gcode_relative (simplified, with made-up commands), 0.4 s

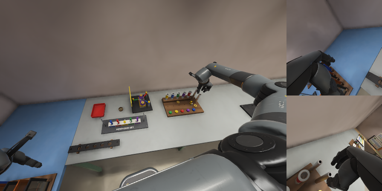R 519 -638 160, -4 -3 -100, 11 -99 2, 36, tips 17 21 124, 26 73 125, 6 73 125, -13 40 66. L 329 402 262, 0 1 -100, -51 -86 -1, 96, tips 17 13 122, 29 -106 123, 6 -107 125, -18 -107 121. Base. Head -17 48. Camera 126 -23 722, 64 -20 -74, -30 -95 0

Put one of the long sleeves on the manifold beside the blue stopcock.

T1 G91 G1 X-3.1 Y-0.9 Z-7.3 A0.0 B0.0 C-0.5 S35.7
